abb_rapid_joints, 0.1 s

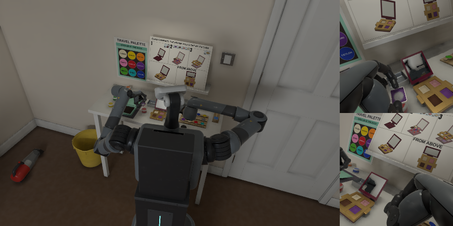R joints 73 62 -65 127 -148 64 -83, 529 11 109, 35 36 -86, 93 1 38, 0, tips 34 46 86, 23 38 120, 6 44 75, -13 40 67. L joints 20 34 5 111 59 -80 13, 602 249 82, 4 -44 -90, -96 25 -16, 13, tips 17 -25 108, 26 -65 109, 6 -44 69, -13 -41 60. Torso joints 481. Base. Camera -677 -51 1021, 79 7 -61, 13 -99 6
T_ROB_R: MoveAbsJ [72.8,62.0,-64.8,126.9,-147.7,64.2,-83.3], vmax, fine, tool0;
T_ROB_R: g_MoveTo 0.0;
T_ROB_R: Set_thumb [34.1,46.2,86.3];
T_ROB_R: Set_index [22.8,38.5,120.2];
T_ROB_R: Set_middle [5.6,44.0,74.8];
T_ROB_R: Set_ring [-13.1,40.4,66.6];
T_ROB_L: MoveAbsJ [19.6,34.2,5.3,111.3,59.3,-79.9,13.2], vmax, fine, tool0;
T_ROB_L: g_MoveTo 12.7;
T_ROB_L: Set_thumb [17.1,-25.5,108.2];
T_ROB_L: Set_index [25.6,-65.4,108.9];
T_ROB_L: Set_middle [5.6,-44.0,68.6];
T_ROB_L: Set_ring [-13.3,-41.1,60.4];
Set_torso [481.0];
Set_base [0.0,0.0,0.0];

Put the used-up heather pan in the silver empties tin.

T_ROB_R: MoveAbsJ [73.1,67.1,-63.0,132.9,-146.2,69.0,-81.5], vmax, fine, tool0;
T_ROB_R: Set_thumb [26.1,44.4,82.3];
T_ROB_R: Set_index [23.5,47.8,124.0];
T_ROB_R: Set_middle [5.6,44.0,74.7];
T_ROB_R: Set_ring [-13.1,40.5,66.4];
T_ROB_L: MoveAbsJ [19.6,34.2,5.3,111.2,59.3,-79.9,13.2], vmax, fine, tool0;
T_ROB_L: g_MoveTo 8.9;
T_ROB_L: Set_thumb [17.5,-28.4,107.1];
T_ROB_L: Set_index [25.7,-62.2,107.7];
T_ROB_L: Set_middle [5.6,-44.0,68.7];
T_ROB_L: Set_ring [-13.4,-41.0,60.5];
